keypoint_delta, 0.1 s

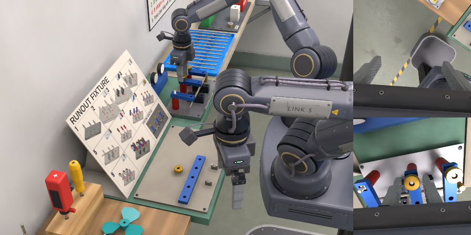R -13 875 1447, 0 100 0, 41 0 91, 37. L 83 665 667, 0 100 0, -15 0 99, 110. Base. Camera 1775, -2 59 80, 100 4 0

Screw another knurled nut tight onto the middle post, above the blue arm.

R499500500529500496473499505 L500500500 B500500500
